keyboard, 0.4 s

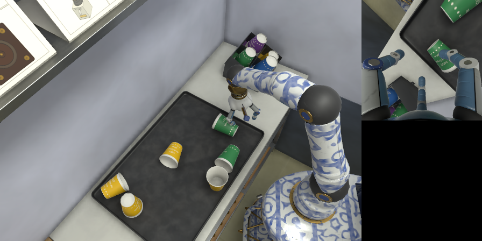R 177 977 672, 17 99 4, -92 14 36, 81, tips 0 -49 147, 42 24 146, -42 25 146. Base. Camera 1111, -6 83 56, 100 7 0

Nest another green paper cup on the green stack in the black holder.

> a11 f19 s15 k1 e9 j7
